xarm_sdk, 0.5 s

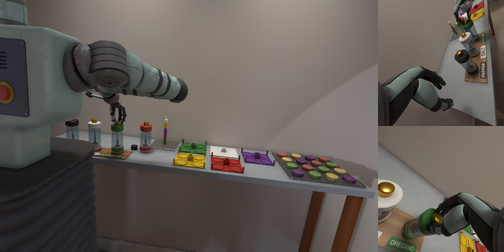R 383 -111 1004, 0 -1 -100, 96 -27 0, 25, tips 12 20 105, 20 57 105, 5 58 105. L 369 262 1046, 0 0 -100, -77 64 0, 33, tips 13 -17 104, 20 -62 105, 6 -62 105. Base. Camera -517 -514 1244, 97 8 -24, 11 -99 8
right.set_servo_cartesian([383.3, -110.8, 1004.3, -179.9, 0.3, 74.6])
right.set_gripper_position(259)
right.move_thumb(12.0, 20.3, 104.7)
right.move_index(20.2, 57.1, 104.9)
right.move_middle(4.7, 57.7, 105.5)
left.set_servo_cartesian([369.2, 261.8, 1046.3, 179.8, -0.2, -129.8])
left.set_gripper_position(343)
left.move_thumb(13.1, -16.7, 104.5)
left.move_index(20.0, -61.8, 105.5)
left.move_middle(5.8, -61.9, 105.0)
base.move(0.0, 0.0, 0.0)

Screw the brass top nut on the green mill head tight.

right.set_servo_cartesian([383.0, -110.4, 1004.6, -179.9, 0.4, 85.5])
right.set_gripper_position(277)
right.move_thumb(12.1, 19.2, 104.6)
right.move_index(20.1, 57.9, 104.9)
right.move_middle(5.8, 58.9, 105.5)
left.set_servo_cartesian([369.1, 262.1, 1046.3, 179.8, -0.2, -129.8])
left.set_gripper_position(341)
left.move_thumb(13.2, -16.2, 104.5)
left.move_index(20.3, -61.9, 105.5)
left.move_middle(5.8, -62.5, 105.4)
